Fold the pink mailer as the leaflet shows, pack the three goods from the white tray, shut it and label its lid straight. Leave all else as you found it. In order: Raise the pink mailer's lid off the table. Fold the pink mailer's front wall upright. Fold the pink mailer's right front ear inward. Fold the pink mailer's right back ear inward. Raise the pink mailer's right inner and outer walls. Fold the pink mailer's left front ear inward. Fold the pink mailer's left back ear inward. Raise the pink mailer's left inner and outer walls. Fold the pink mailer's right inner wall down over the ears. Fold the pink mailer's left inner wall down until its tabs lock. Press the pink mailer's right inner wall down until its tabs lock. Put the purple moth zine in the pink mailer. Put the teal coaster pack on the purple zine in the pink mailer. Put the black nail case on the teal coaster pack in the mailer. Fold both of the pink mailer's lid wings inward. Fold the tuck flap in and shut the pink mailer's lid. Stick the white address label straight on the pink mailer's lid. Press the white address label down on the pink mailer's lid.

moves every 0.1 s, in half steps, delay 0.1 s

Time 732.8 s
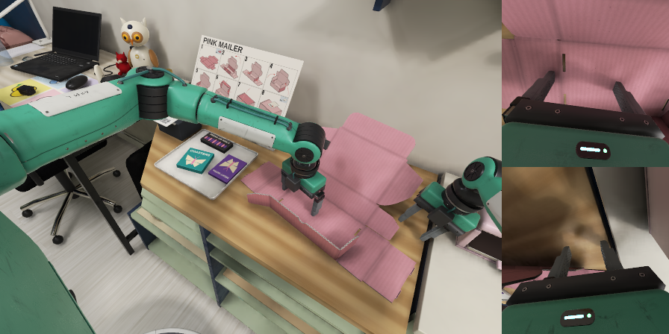C544 R606634337480597515566524429052e589567241 L538639362507600506561500421104e446566380

R425498460510502487500e516492434
R418498479504500486500
R416500505496500485500
R420506536492500487500
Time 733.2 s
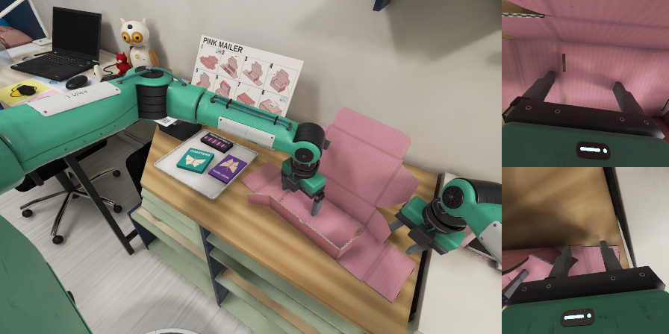C544 R592632328490597521567523429050e593564225 L538639362507600506561500421104e446567380

R432514558490500488500
R462520575
R486504577495502495500
R494498550
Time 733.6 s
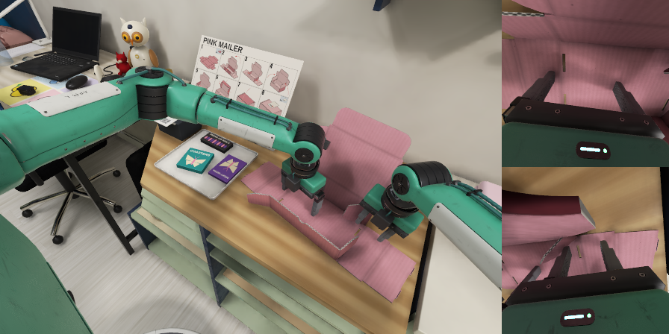C544 R579633339496598517569515429052e590564238 L538639362507600506561500421104e446566380

R497496520
hold
hold
R495458479e509474479
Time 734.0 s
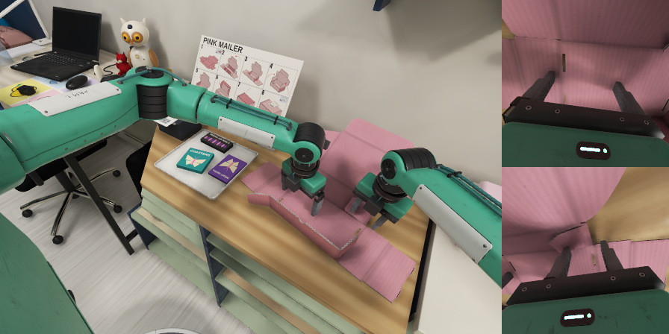C544 R578633345497599516568513428052e588565245 L538639362507600506561500421104e446566380

R491420456500500498500e519452452
R496412433498498498500
R505436418494494501500
R520468406488490502500
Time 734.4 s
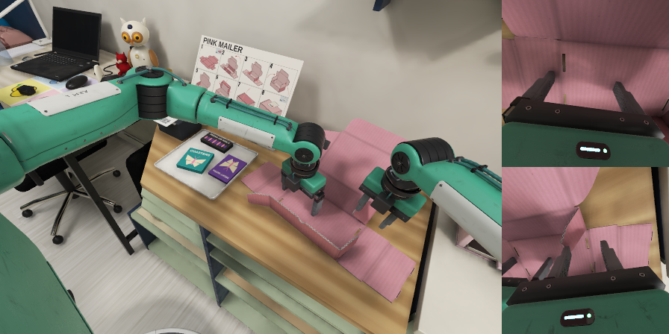C544 R577620336499599516569512429052e592557237 L538639362507600506561500421104e446566380

R532504400485488504512
R536542410488490502500e507508438
R533570430490494502500
R525584453
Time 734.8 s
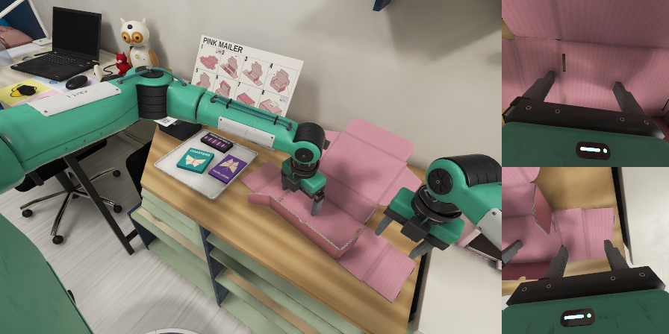C544 R583620317496600508574508433064e594556221 L538639362507600506561500421104e446566380

R518580474
R510564487
R503544496
R498522502
